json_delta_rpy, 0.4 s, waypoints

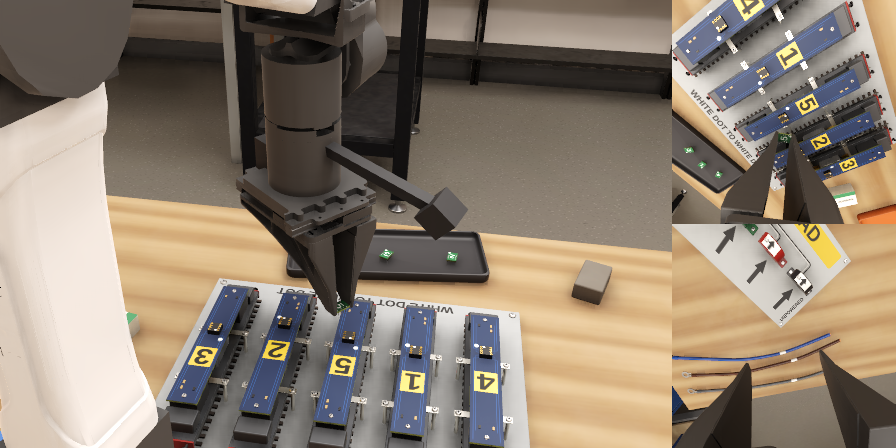R 399 -294 119, -2 2 -100, 2 100 2, 75. L 292 190 83, 1 -1 -100, -74 67 -2, 14. Camera -162 121 436, 84 13 -53, 17 -99 1

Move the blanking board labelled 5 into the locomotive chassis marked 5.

{"left": {"position": {"x": -1.5, "y": -5.4, "z": -6.6}, "rotation": {"roll": -0.6, "pitch": 0.6, "yaw": 32.9}, "grip": 0.05}}
